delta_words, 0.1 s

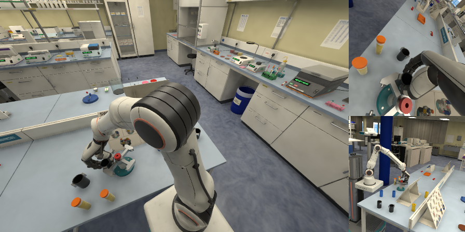R -392 650 300, 15 99 3, -97 15 -17, 44, tips 21 35 176, 34 99 178, 9 101 177, -14 61 80, -31 59 72. Base. Camera 759, 0 68 73, 100 0 0

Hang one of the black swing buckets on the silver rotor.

R right 1 tipaway 0 close 13t500501500i500500501m500499500r500500500l501499500 B500500500
